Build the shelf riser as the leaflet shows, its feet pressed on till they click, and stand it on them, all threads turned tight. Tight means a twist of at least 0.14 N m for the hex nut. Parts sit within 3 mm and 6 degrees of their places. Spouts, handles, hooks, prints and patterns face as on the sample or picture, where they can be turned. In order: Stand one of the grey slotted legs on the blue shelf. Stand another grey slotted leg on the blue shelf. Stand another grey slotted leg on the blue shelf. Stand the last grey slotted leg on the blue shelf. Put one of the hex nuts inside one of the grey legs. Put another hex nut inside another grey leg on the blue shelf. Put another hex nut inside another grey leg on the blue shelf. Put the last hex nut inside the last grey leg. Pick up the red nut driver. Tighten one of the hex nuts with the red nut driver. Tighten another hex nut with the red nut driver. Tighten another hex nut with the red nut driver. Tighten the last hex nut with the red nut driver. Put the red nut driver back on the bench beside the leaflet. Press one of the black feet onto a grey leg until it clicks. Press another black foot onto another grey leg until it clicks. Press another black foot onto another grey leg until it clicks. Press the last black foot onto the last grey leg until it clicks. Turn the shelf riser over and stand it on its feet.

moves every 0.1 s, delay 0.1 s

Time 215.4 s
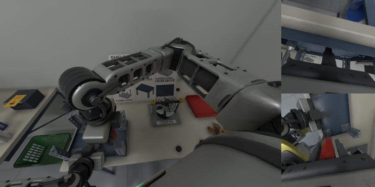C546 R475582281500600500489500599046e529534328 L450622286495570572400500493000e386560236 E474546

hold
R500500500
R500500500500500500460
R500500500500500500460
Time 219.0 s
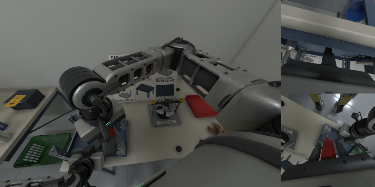C546 R475582281500600500442500419046e529533328 L450622286495570572400500493000e386560236 E474546

R500500500500459500500
R500500500501469500500
R500500500501482500500
hold
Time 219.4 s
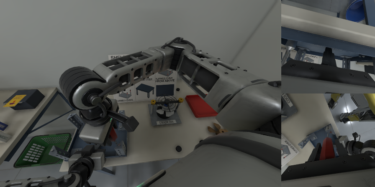C546 R475582281500600500495500400046e529533328 L450622286495570572400500493000e386560236 E474546

hold
R499500501500501500460
R499500501500500500460
R500500500500500500471
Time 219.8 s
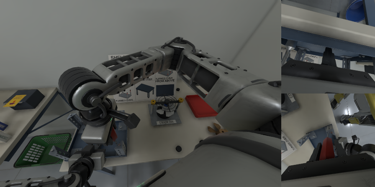C546 R475582281500600500496500400029e529533328 L450622286495570572400500493000e386560236 E474546

hold
hold
R500498501
R500496501
R500493501
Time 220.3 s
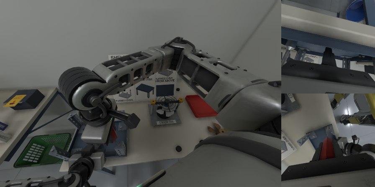C546 R475582281500600500496500400029e529533328 L450622286495570572400500493000e386560236 E474546

R500491501
R499490506500501499500
R498491513500502500500
R498495523500504500500
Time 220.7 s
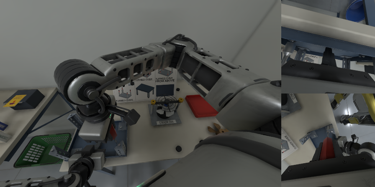C546 R474578283500600500494500400029e530531329 L450622286495570572400500493000e386560236 E474546

R498498531500505500500
R497499536500506500500
R496500537500506500500
R497501531500505500500
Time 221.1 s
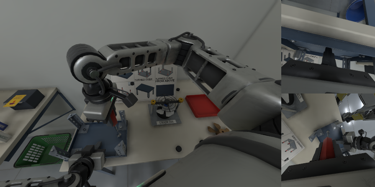C546 R473577296500600500487500401029e537531330 L450622286495570572400500493000e386560236 E474546

R498502524500504500500
R499503514
R499503506500501500500
hold
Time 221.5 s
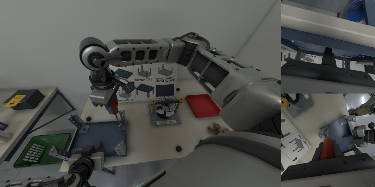C546 R473578305500600500482500402029e540531330 L450622286495570572400500493000e386560236 E474546

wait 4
R500500500
hold
hold
R500501500
R500502501
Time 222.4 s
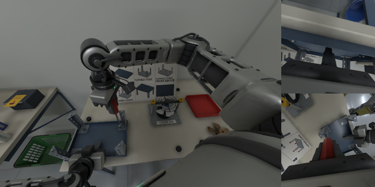C546 R473579305500600500482500402029e540532330 L450622286495570572400500493000e386560236 E474546

R500503501
R500503501
R499504500
R499504500
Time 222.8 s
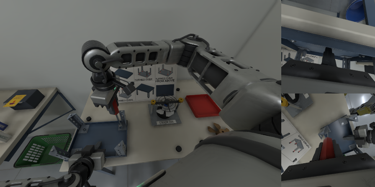C546 R473580305500600500482500402029e540532330 L450622286495570572400500493000e386560236 E474546

R500503500
hold
hold
hold
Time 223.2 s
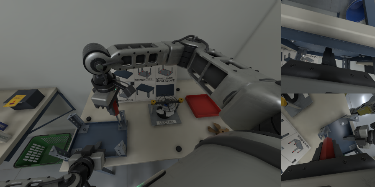C546 R473581305500600500482500402029e540533330 L450622286495570572400500493000e386560236 E474546

R500501501
R500502501
R500503500
R500503500
R500503500
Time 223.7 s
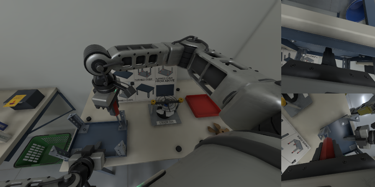C546 R473582305500600500482500402029e540534330 L450622286495570572400500493000e386560236 E474546

R500503500500503500500
R500502500500516500500
R500502500500531500500
R500502501500543500500
